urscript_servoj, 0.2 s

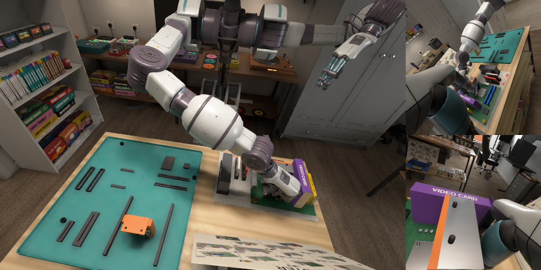R joints 110 7 -109 81 99 -31 4, 676 284 60, -17 9 -98, 38 92 2, 0, tips 19 47 153, 24 77 155, 9 56 79. L joints 121 119 -70 139 119 -74 -17, 330 429 385, 0 0 -100, -77 64 0, 119, tips 21 12 152, 34 -127 155, 9 -129 155. Torso joints 477. Base. Camera 1107 16 694, -74 -7 -67, -15 99 7
servoj([1.9234, 0.1276, -1.9111, 1.4072, 1.7282, -0.5433, 0.0693]) # right
rq_move(255) # right
set_thumb([0.019, 0.047, 0.153]) # right
set_index([0.024, 0.077, 0.155]) # right
set_middle([0.009, 0.056, 0.079]) # right
servoj([2.1099, 2.0703, -1.2302, 2.4222, 2.0726, -1.2919, -0.2947]) # left
rq_move(0) # left
set_thumb([0.021, 0.012, 0.152]) # left
set_index([0.034, -0.127, 0.155]) # left
set_middle([0.009, -0.129, 0.155]) # left
set_torso([0.477])
set_base([0.000, 0.000, 0.0000])

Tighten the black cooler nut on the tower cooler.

servoj([1.9707, 0.1212, -1.9772, 1.4486, 1.6138, -0.4809, 0.3021]) # right
rq_move(254) # right
set_thumb([0.026, 0.064, 0.147]) # right
set_index([0.026, 0.061, 0.150]) # right
servoj([2.1103, 2.0715, -1.2303, 2.4223, 2.0732, -1.2922, -0.2959]) # left
set_thumb([0.022, 0.012, 0.153]) # left
set_index([0.034, -0.128, 0.155]) # left
set_base([0.000, 0.000, 0.0001])
